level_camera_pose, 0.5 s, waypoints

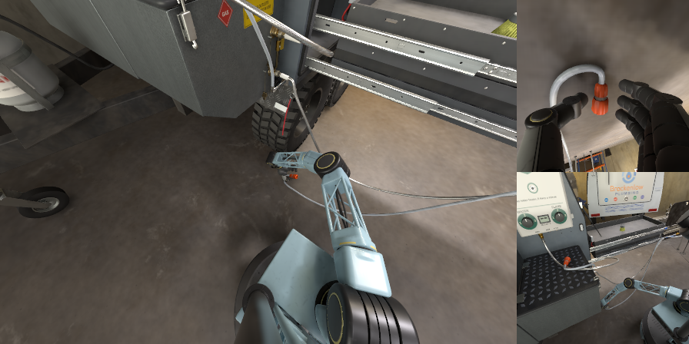R 251 1161 673, 56 83 8, 33 -31 89, 51, tips 0 -39 176, 30 35 179, 0 36 178, -30 36 178. Base. Camera 1213, 0 86 51, 100 0 0
R563790418556583508533469589051t500500500i500500500m500500500r500500500 B500500500

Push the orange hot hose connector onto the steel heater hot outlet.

R566796419555583508533469589051m500499500r500499500
